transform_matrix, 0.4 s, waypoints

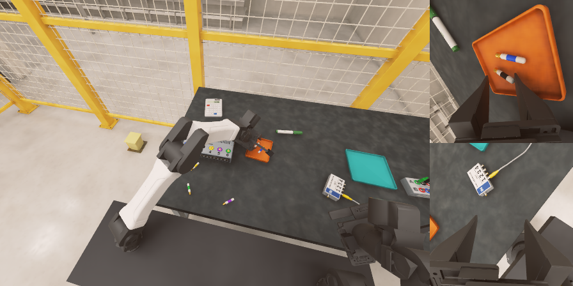R 237 -370 184, 49 -21 -85, -81 -48 -35, 75. L 568 -70 33, 54 -27 -80, -71 37 -60, 41. Camera 27 17 699, 59 14 -79, 22 -98 0
right matrix: 0.328 -0.808 0.490 0.237 -0.853 -0.476 -0.213 -0.370 0.405 -0.348 -0.845 0.184; gripper: 0.075
left matrix: -0.457 -0.708 0.539 0.568 -0.889 0.366 -0.274 -0.070 -0.003 -0.605 -0.797 0.033; gripper: 0.041

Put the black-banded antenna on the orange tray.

left matrix: -0.457 -0.710 0.535 0.560 -0.889 0.368 -0.272 -0.065 -0.004 -0.600 -0.800 0.056
